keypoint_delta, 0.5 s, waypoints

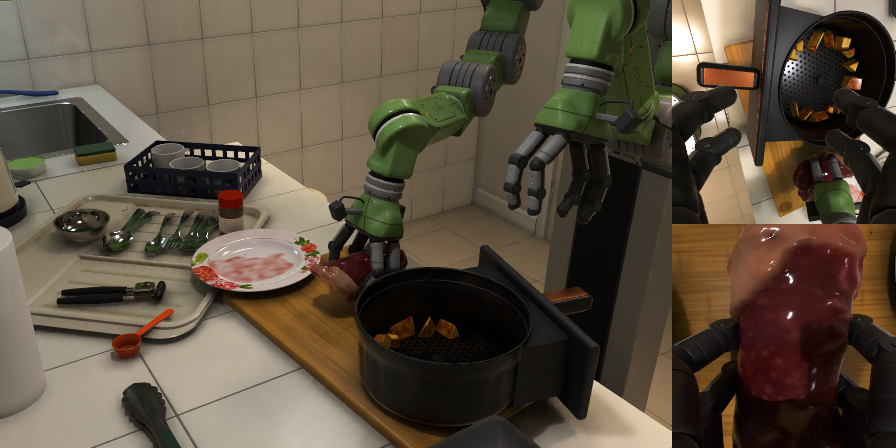R 31 569 946, -24 96 -17, -60 -1 80, 48, tips 18 -29 148, 18 35 148, -18 17 147, -18 -23 147. L 274 375 817, -23 94 -26, -86 -32 -39, 70, tips 19 43 146, 18 -43 146, -18 -43 146, -18 43 147. Camera 622, 0 44 90, 100 1 0

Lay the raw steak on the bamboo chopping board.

R499512501492500512511500487t500508498i500490499m500496499r500505499 L500500501496498497504501501t500500500i500500500m500500500r500500500
